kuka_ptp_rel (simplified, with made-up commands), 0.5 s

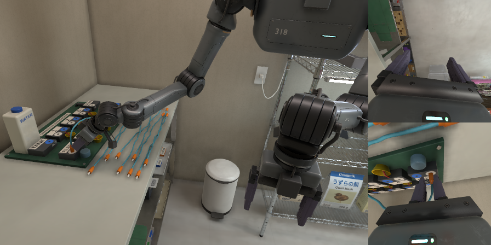R joints -4 18 24 79 35 -56 27, 342 -707 78, 7 -68 -73, 99 13 -2, 21. L joints 32 -14 -32 74 20 -110 15, 535 -31 226, 0 0 -100, 0 100 0, 94. Torso joints 616. Base. Camera 905 -124 590, -84 -25 -48, -32 95 6

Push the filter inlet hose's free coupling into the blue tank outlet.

R: PTP_REL {A1 -17.37, A2 -5.86, A3 15.12, A4 18.99, A5 -19.57, A6 -12.99, A7 -17.07}
L: PTP_REL {A1 0.10, A2 -0.01, A3 0.06, A4 -0.10, A5 -0.02, A6 0.03, A7 -0.04}
